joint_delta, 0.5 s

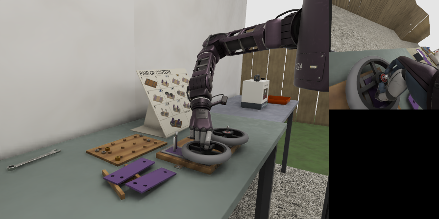R joints 85 53 -123 123 82 -27 -23, 335 -87 55, -2 0 -100, 3 100 0, 16, tips 14 19 89, 14 57 90, 5 37 54, -9 36 48, -18 35 44. Torso joints 708. Base. Camera 417 556 307, 6 -98 -21, -100 -6 1

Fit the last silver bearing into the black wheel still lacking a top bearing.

R511506504512505489505503t500498502i499502502m500500501r500500501l500499500 B500500500
